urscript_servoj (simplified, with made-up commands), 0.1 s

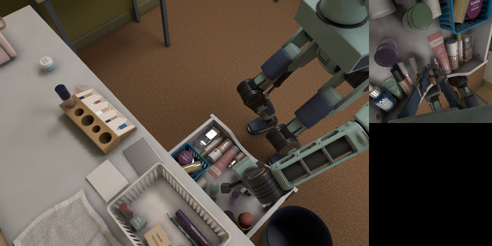R joints -70 98 -61 70 -121 -72 -4, 443 228 51, -15 -44 -88, 29 -88 39, 17. Torso joints 299. Base. Camera 717 458 921, -17 -47 -86, -92 38 -3
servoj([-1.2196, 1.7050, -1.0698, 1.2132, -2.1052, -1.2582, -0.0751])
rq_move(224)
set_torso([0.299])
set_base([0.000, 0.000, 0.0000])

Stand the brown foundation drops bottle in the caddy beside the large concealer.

servoj([-1.3027, 1.6057, -1.0850, 1.4248, -2.0631, -1.1385, -0.1701])
rq_move(234)
set_base([0.000, 0.000, -0.0001])
